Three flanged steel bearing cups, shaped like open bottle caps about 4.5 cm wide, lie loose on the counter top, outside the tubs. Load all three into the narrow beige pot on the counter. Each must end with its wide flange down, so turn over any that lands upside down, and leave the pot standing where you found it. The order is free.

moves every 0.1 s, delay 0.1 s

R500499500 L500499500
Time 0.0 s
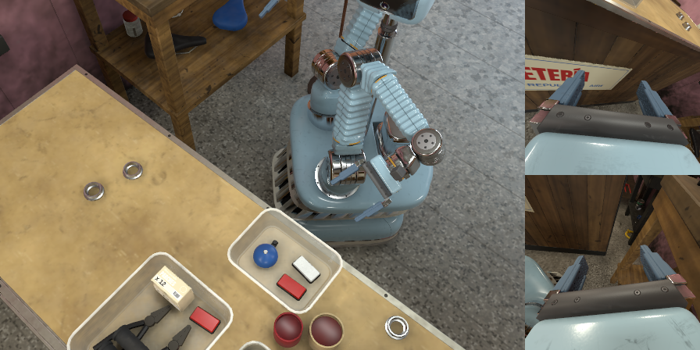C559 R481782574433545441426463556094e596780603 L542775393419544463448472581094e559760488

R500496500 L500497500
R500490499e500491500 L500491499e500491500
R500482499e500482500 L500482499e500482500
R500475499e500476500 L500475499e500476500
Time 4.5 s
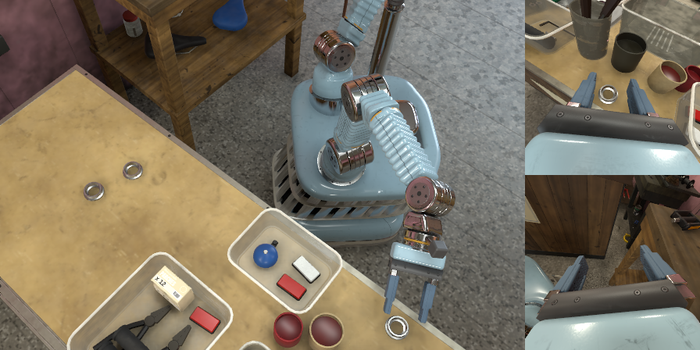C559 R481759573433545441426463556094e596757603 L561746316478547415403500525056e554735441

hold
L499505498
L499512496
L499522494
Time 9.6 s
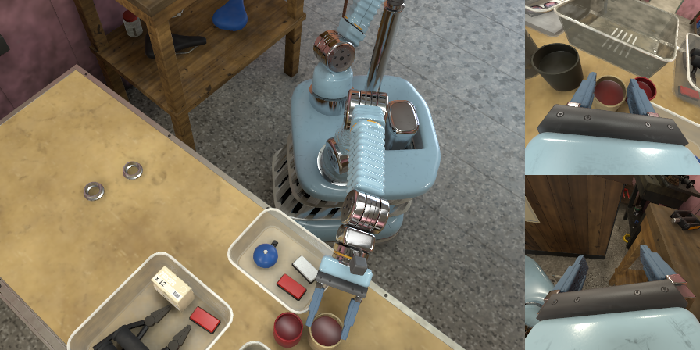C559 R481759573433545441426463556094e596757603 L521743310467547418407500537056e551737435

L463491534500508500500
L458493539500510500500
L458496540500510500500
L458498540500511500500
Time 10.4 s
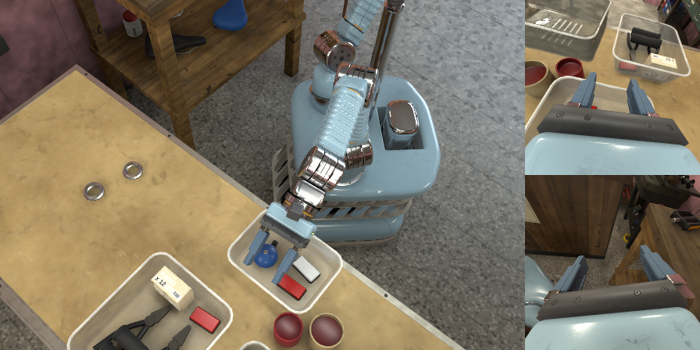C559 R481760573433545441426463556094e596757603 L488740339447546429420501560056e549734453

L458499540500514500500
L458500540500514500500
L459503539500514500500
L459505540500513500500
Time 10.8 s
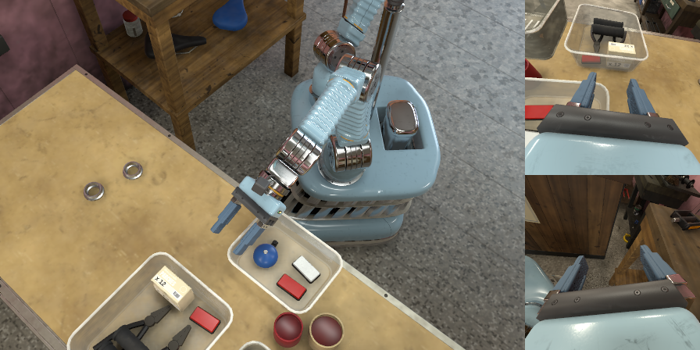C559 R481760574433545441426463556094e596757603 L471741356434547441433500574056e550734456

L459507540500513500500
L459508540501513500500e498500500
L460509539501513501500e497500498
L460509539500513501500
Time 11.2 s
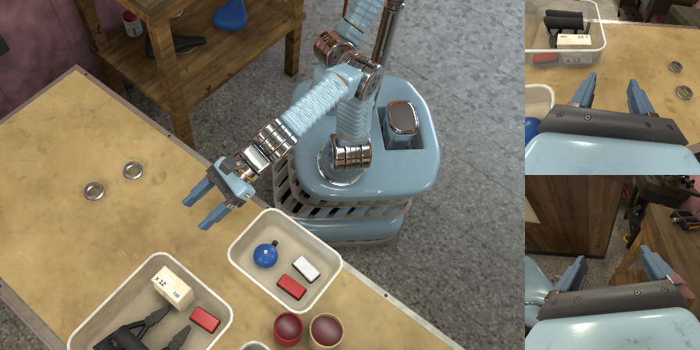C559 R481759574433545441426463556094e596757603 L453744372425547454448500585056e549734457

L460509539500513500500
L460509539500512500500
L460509539500511500500
L461509539500510500500
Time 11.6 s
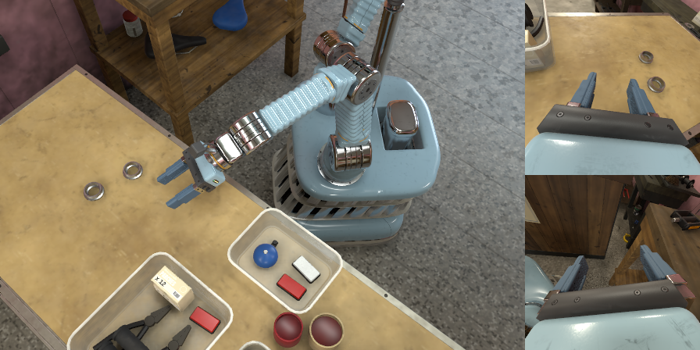C559 R481760574433545441426463556094e596757603 L436748388418547467463501593056e546734454

L462508538501510500500
L467507533501508501500
L474505525500506501500
L482503518500504501500
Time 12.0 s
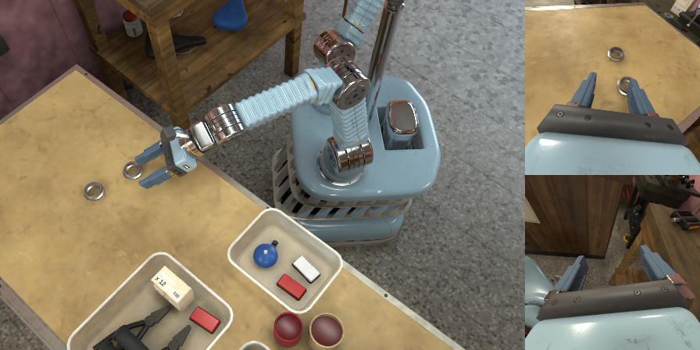C559 R481760574433545441426463556094e596757603 L421752402415547478475500597056e540735453

L489501512
L495500506500501500500
hold
hold
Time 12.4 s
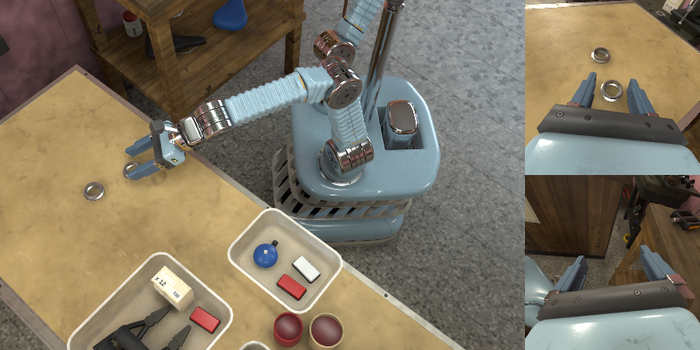C559 R481760574433545441426463556094e596757603 L416753406414547480478500597056e538736453

hold
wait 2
L502498499
L502498498
L502498499
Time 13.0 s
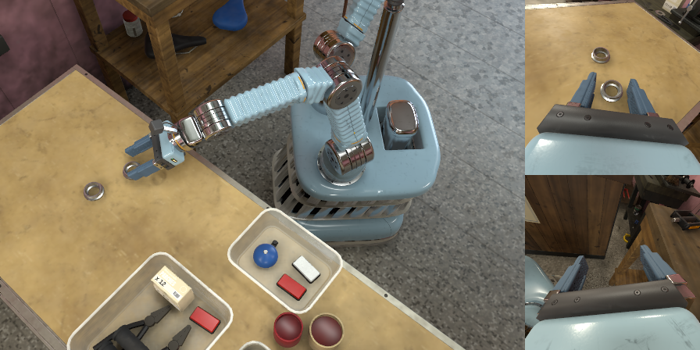C559 R481760574433545441426463556094e596757603 L416753406414547480478500597056e538736453

hold
L501498500
hold
L499500500
L495502502
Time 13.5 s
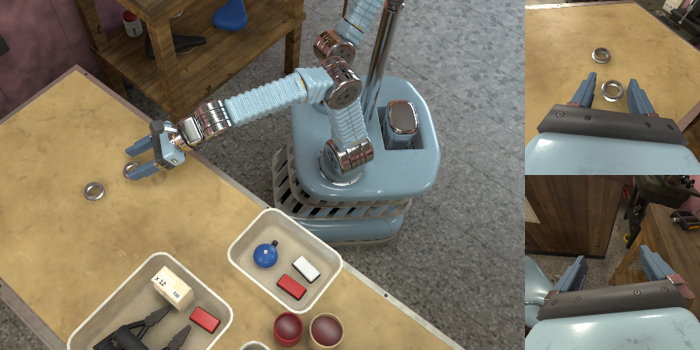C559 R481760574433545441426463556094e596757603 L416753406414547480478500597056e538736453

L494506502
L496508501
L499509500
L500508500
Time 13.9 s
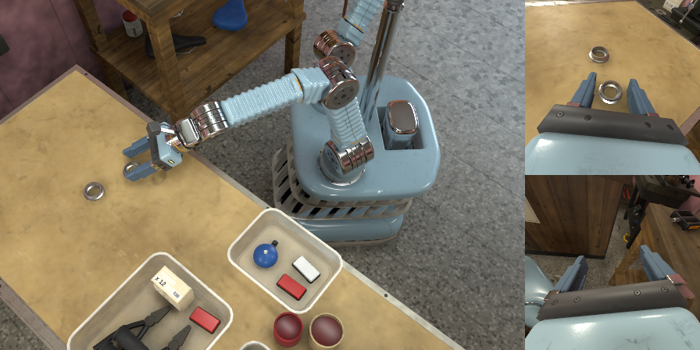C559 R481760574433545441426463556094e596757603 L414756407414547480478500597056e536736453

L500506500
L501505500
L501502500501500500500
L501500499501500500484
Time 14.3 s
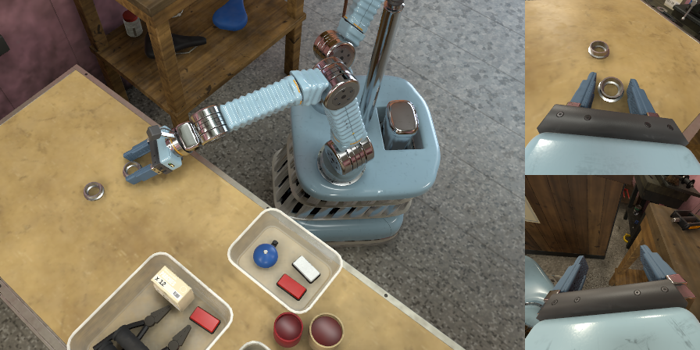C559 R481760574433545441426463556094e596757603 L414759407414546480478500597056e536736453

hold
hold
hold
hold
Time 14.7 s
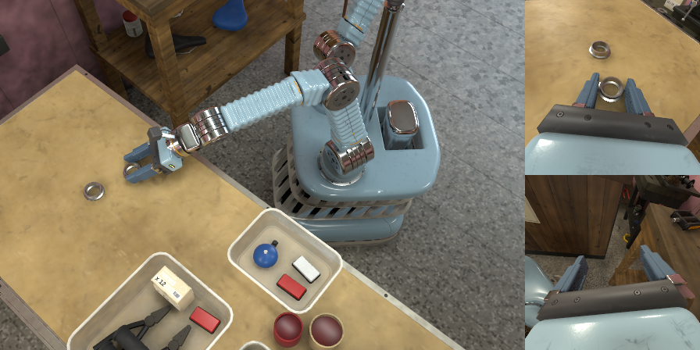C559 R481760574433545441426463556094e596757603 L414759406414546480477500597047e536736453

hold
L503493499500500499490
L508487494500499499500
L518483483500497500500
L529484473500494501500
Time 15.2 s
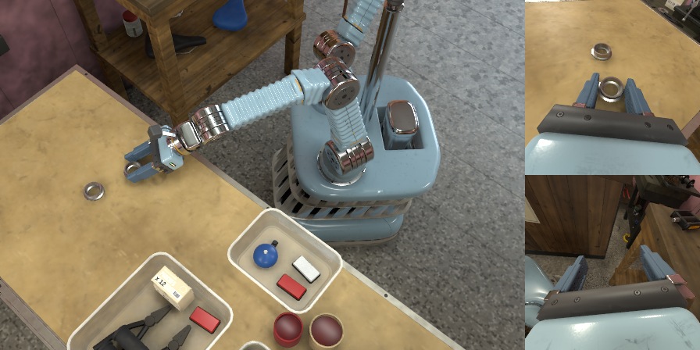C559 R481760574433545441426463556094e596757603 L417756404414547479476500597046e538736453

L537484466500492500500
L541485463500491500500
L542485460500490500500
L543485459500489500500
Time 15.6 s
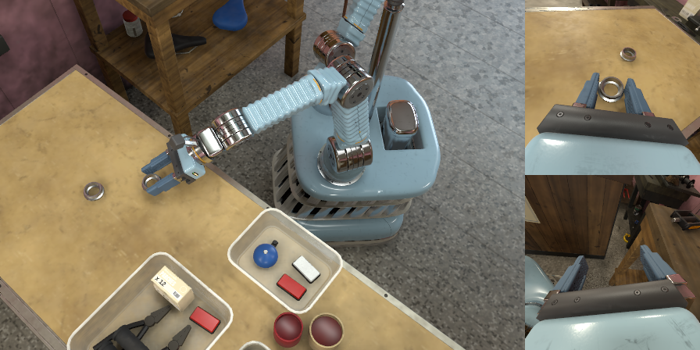C559 R481760574433545441426463556094e596757603 L433750389417547469465500594046e546734453

L543484459500488500500
L543484459500488500500
L544484459500487500500
L544485459500486500500
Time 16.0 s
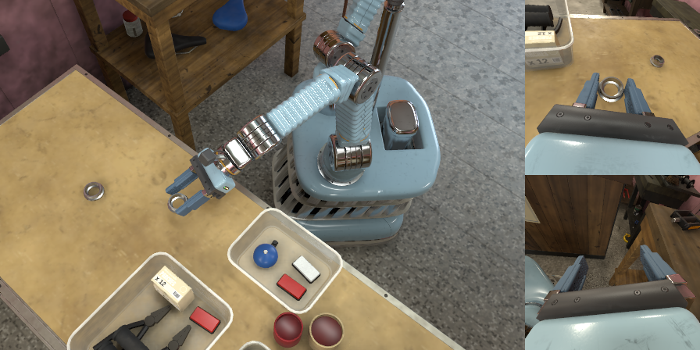C559 R481760573433545441426463556094e596757603 L450744373423547456450499586046e549734455

L544486460499486500500
L545487458499486499500
L545490458500486499500
L544494459500486500500
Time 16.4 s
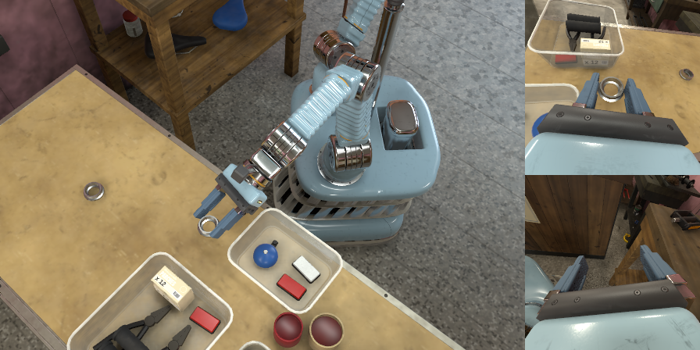C559 R481760574433545441426463556094e596757603 L468740357434547442434500575046e549734455

L545497459500486500500
L545499459500487500500
L546500459500487500500
L545501459499487500500
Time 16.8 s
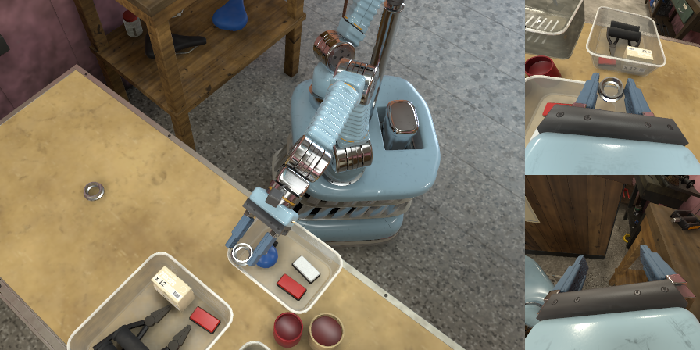C559 R481760573433545441426463556094e596757603 L487740340446548431421500562046e549734451

L544501460499487500500
L544501461500488500500
L539500466500490500500
L530500474500493500500
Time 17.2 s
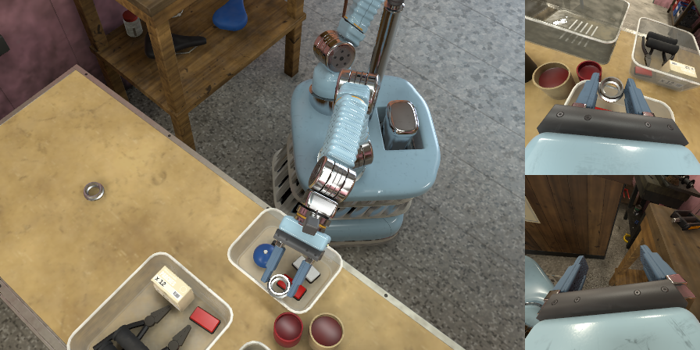C559 R481759573433545441426463556094e596757603 L504741325457548423412500548046e549735444

L517499486500496500500
hold
hold
hold
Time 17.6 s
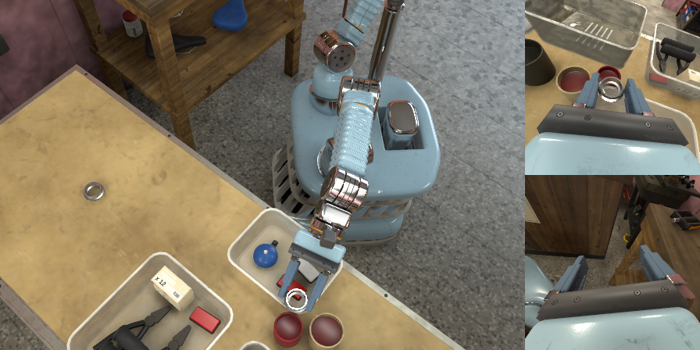C559 R481759573433545441426463556094e596757603 L509741321460548422411500545046e550736441

hold
hold
L499499501
hold
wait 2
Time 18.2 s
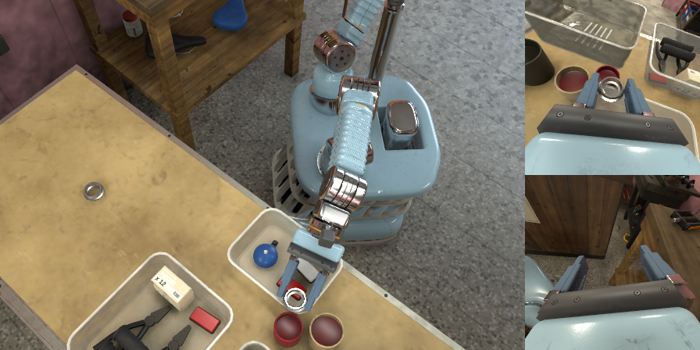C559 R481759573433545441426463556094e596757603 L508741321460548422411500545046e550736442

L508499494499498500500
L517499486499497500500
L527500477499495500500
L531500472499493500500
L529501475499493501500
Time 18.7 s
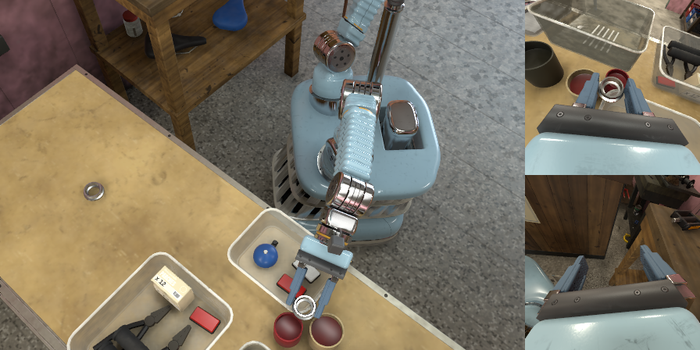C559 R481759573433545441426463556094e596757603 L516741315464547419409500540046e552737436

L521501482500495501500
L512502491
L505505496
hold
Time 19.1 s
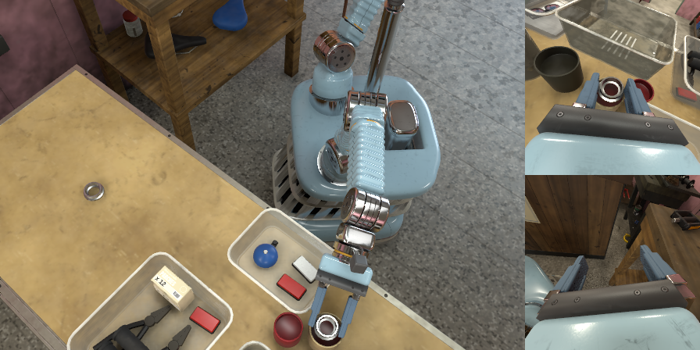C559 R481759573433545441426463556094e596757603 L524743308469547417406500535046e553738433

L500502501500500500510
hold
hold
hold
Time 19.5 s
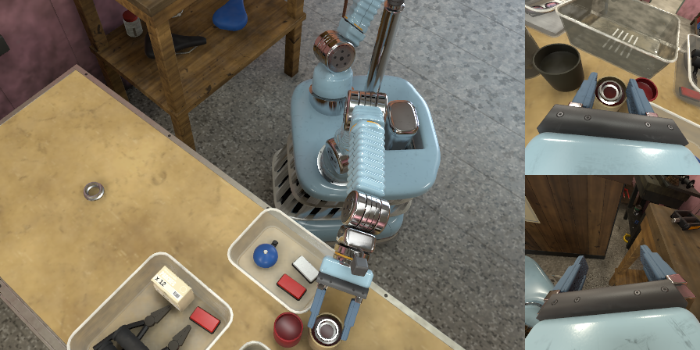C559 R481759573433545441426463556094e596757603 L524744308469547417406500535056e553738433

hold
L501498500
hold
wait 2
L491494507499502500500
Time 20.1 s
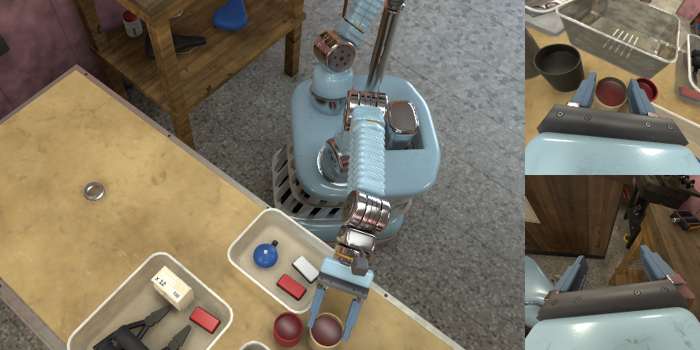C559 R481759573433545441426463556094e596757603 L524744308469547417406500535056e553738433

L479490514499506500500
L464488524500511500500
L455491530500515500500
L449494534499518500500
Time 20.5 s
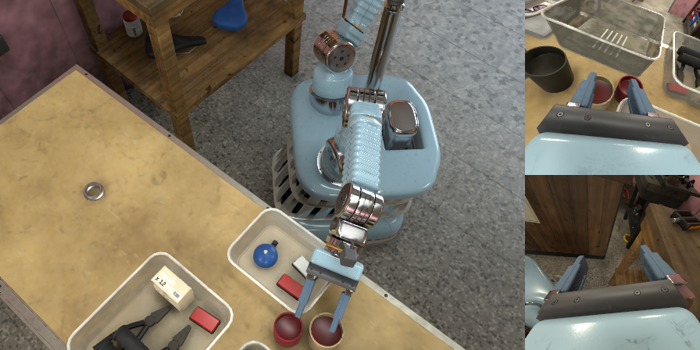C559 R481759573433545441426463556094e596757603 L513741315460546421411500545056e552737437

L448496535499519500500
L449497534500520501500e499499505
L449498534500520501500
L450498534500521501500
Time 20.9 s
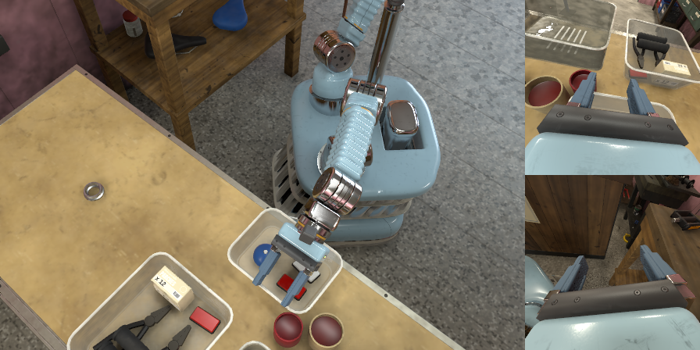C559 R481759573433545441426463556094e596757603 L492740328441545434426500567056e552736439

L450499536500521501500
L451499535499520501500
L450499536499520501500
L449500536500520501500
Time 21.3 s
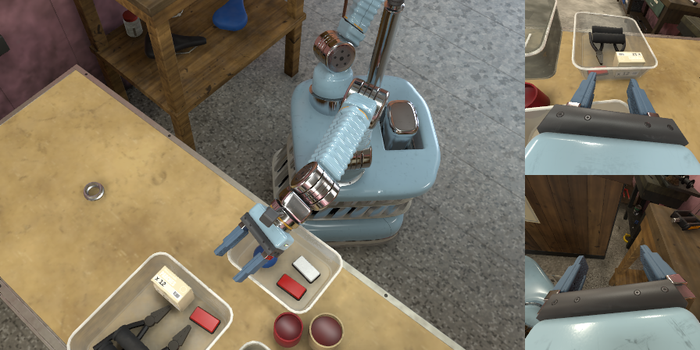C559 R481759573433545441426463556094e596757603 L471740342424544453447501585056e553737436

L450502536500519501500
L450504536500517501500
L451506535500515501500
L451508534500513501500
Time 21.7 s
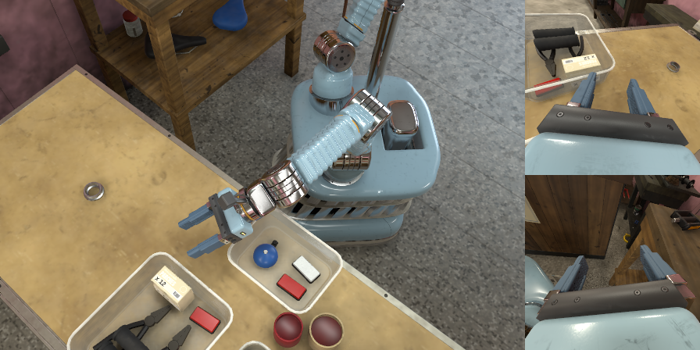C559 R481759573433545441426463556094e596757603 L450742357414544473470500596056e552740427

L452509534500512502500
L452508534500511502500
L452508534500510501500
L452509534500509501500
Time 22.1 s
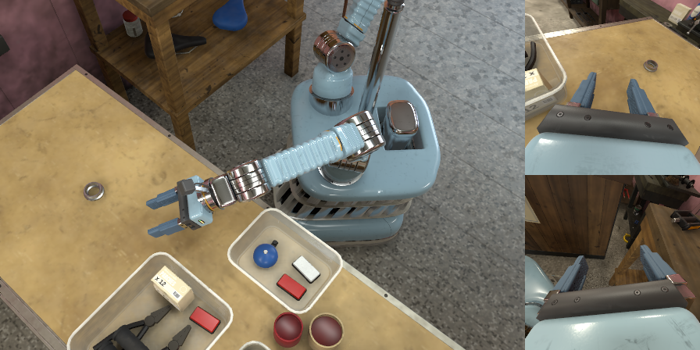C559 R481759573433545441426463556094e596757603 L429746370410542488487500599056e546746416

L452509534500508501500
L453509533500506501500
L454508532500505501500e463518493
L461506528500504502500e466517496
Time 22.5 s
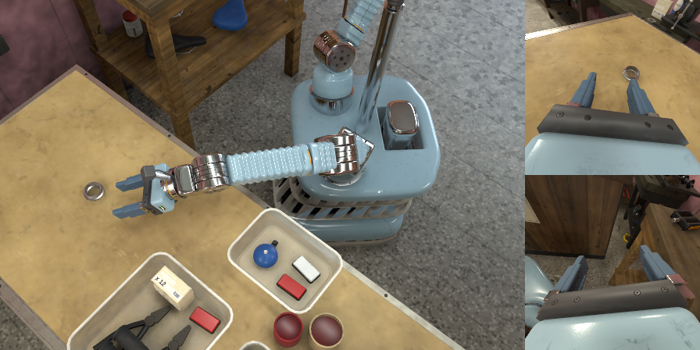C559 R481760573433545441426463556094e596757603 L409750384409542498497500600056e531754411

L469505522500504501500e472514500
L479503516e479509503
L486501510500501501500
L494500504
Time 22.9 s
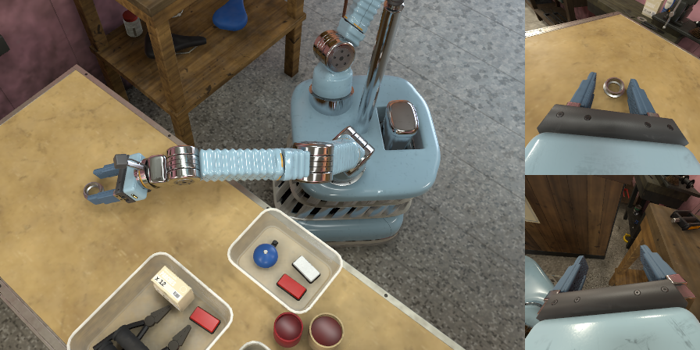C559 R481760573433545441426463556094e596757603 L397753392409541502502500600056e522758412

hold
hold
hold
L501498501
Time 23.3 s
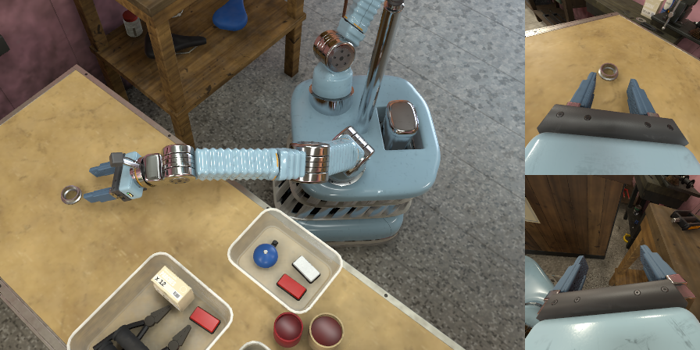C559 R481759573433545441426463556094e596757603 L396753393409540502502500600056e521758412

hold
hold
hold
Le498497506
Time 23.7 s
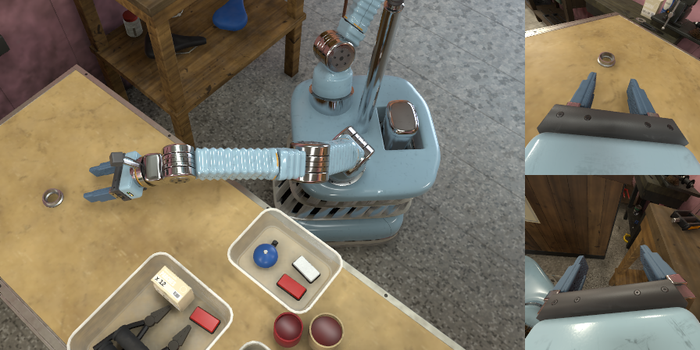C559 R481759573433545441426463556094e596757603 L396753393409540502502500600056e521758412

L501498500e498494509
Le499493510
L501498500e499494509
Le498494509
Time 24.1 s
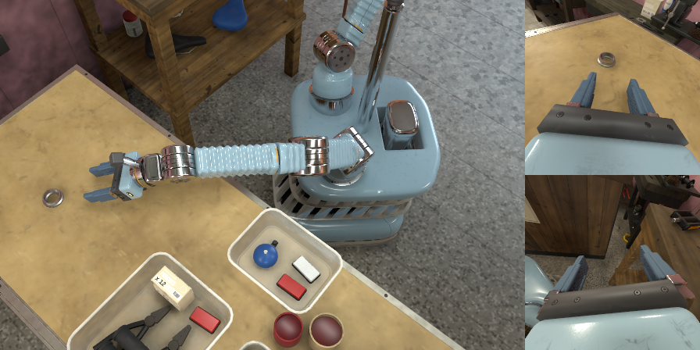C559 R481760573433545441426463556094e596757603 L396753393409540502502500600056e521756415

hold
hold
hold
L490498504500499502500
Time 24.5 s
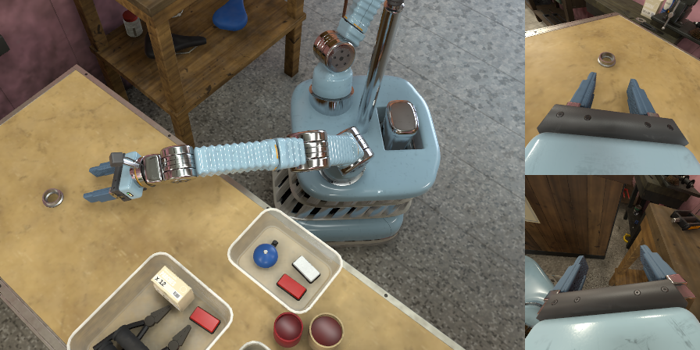C559 R481760573433545441426463556094e596757603 L395753393409540502502500600056e521755417

L477498507500497504500
L462499512500493507500
L454499513500491509500
L458499511500492508500
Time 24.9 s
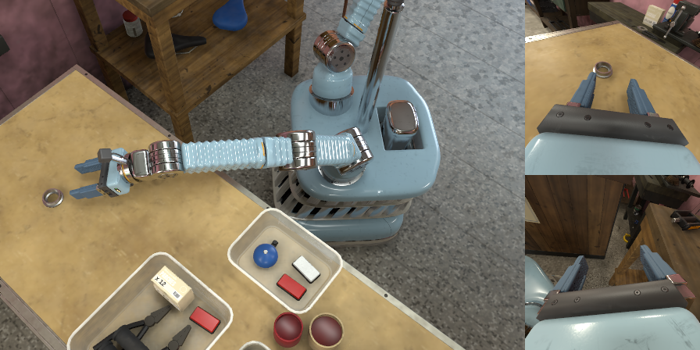C559 R481759573433545441426463556094e596757603 L382753396406533494494500600056e510759421

L470501505500494506500
L482500501500496504500
L489501500
hold
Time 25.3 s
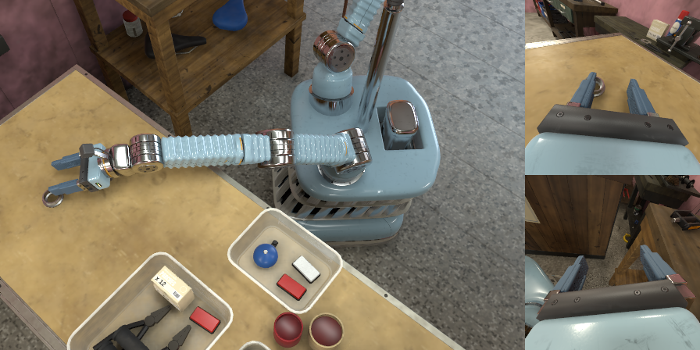C559 R481760574433545441426463556094e597757603 L372754398405528489488500599056e500765425

L499499499499500501500
hold
L501498500
hold
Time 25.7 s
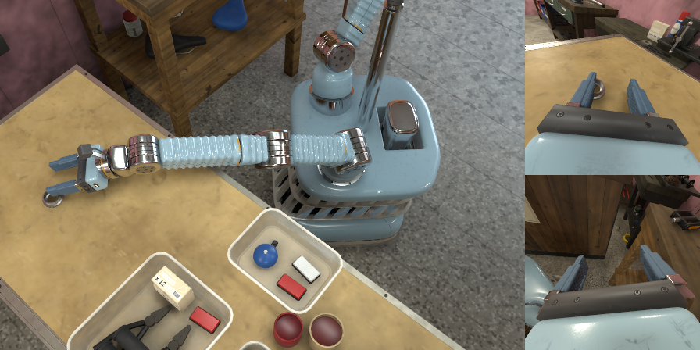C559 R481760574433545441426463556094e596757603 L372754397404527489488500599056e500766425

hold
hold
L502498499
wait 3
L500501500501500500500
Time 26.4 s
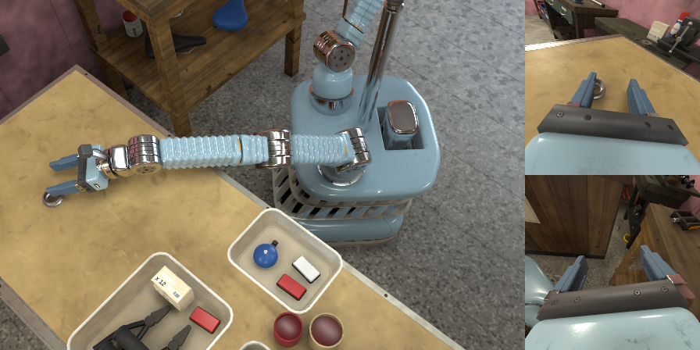C559 R481760573433545441426463556094e596757603 L372754397404527489488500599056e500766425

L499504500501499499500
L499505500
L501503501500500499500
L505501501
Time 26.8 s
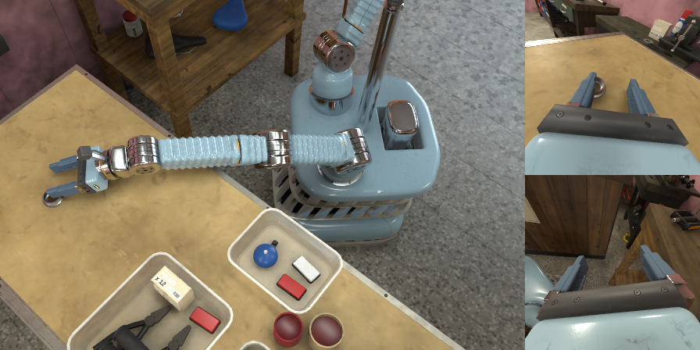C559 R481760574433545441426463556094e596757603 L371757397405528488488500599056e500766425

L509500502500501499500
L516500502500501498500
L523500503501502497500e526478498
L531500504501503496500e533473500
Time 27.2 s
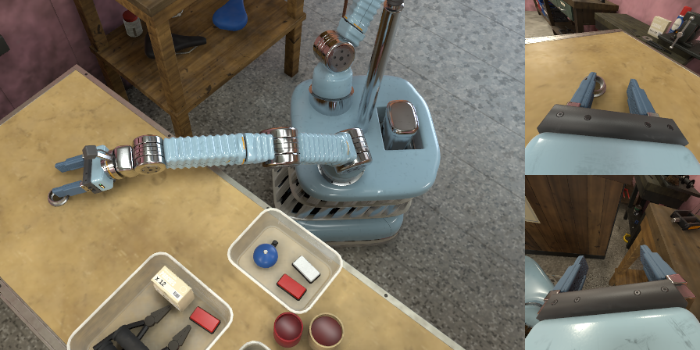C559 R481760574433545441426463556094e596757603 L377757398405530490489500599056e508759424

L535500504501503496500
L535500504500503496500
L534500504500503496500
L527499503501503497500
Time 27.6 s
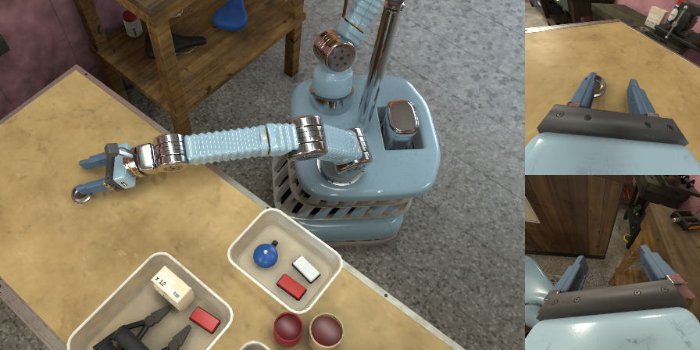C559 R481760574433545441426463556094e596757603 L391757400407535494493500600056e522750424

L521499503501502497500
L511495501
L504491500
L499487491500500498500
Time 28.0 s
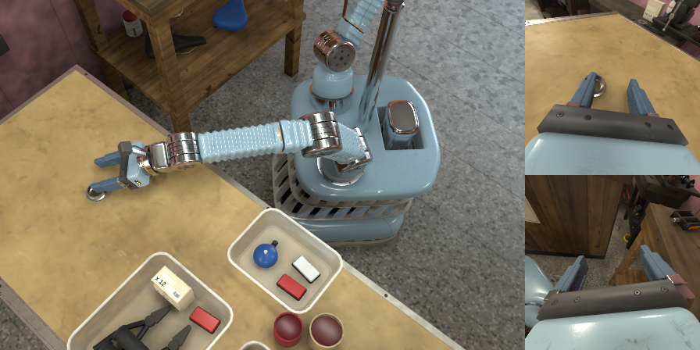C559 R481760573433545441426463556094e596757603 L396756401408538496495499600056e527748424

L499487483500500496500
L499492480500500495500
L499497482500500496500
L499499489
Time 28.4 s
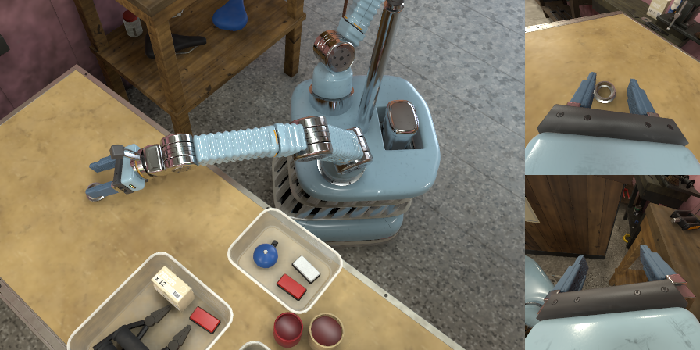C559 R481759573433545441426463556094e596757603 L396753394410544496495500600056e520752422

L500498495
hold
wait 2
L500504500
L500510501
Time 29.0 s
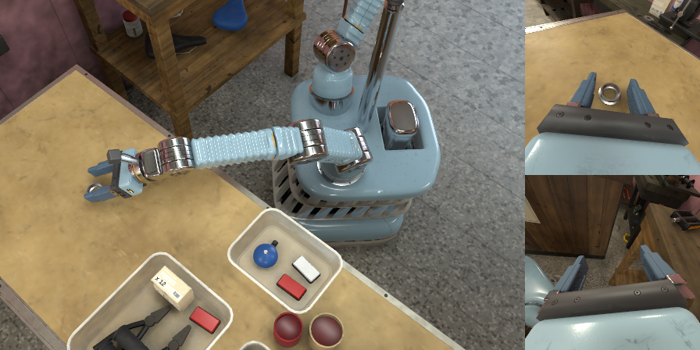C559 R481759573433545441426463556094e596757603 L395753393410544496495500600056e519752422

L499513501
L500511501
L500507500
L500503500
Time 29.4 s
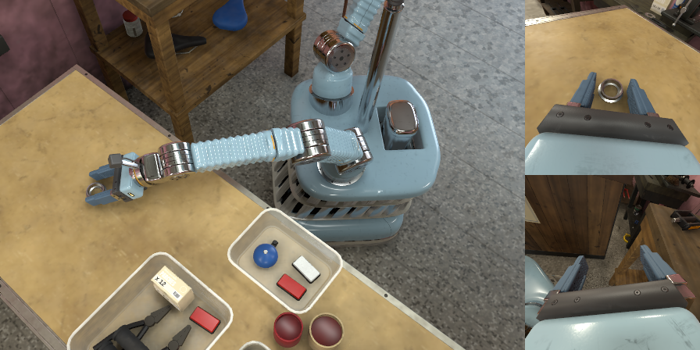C559 R481760573433545441426463556094e596757603 L395759393410544496495500600056e521752421

hold
L501500500
L501500500500500500484
hold
hold
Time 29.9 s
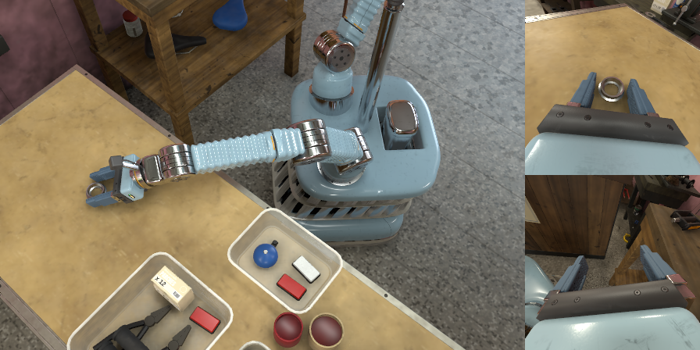C559 R481759574433545441426463556094e596757603 L395759393410543496495500600050e521752421

hold
hold
hold
L504492498500500499490
L509486495500499499500
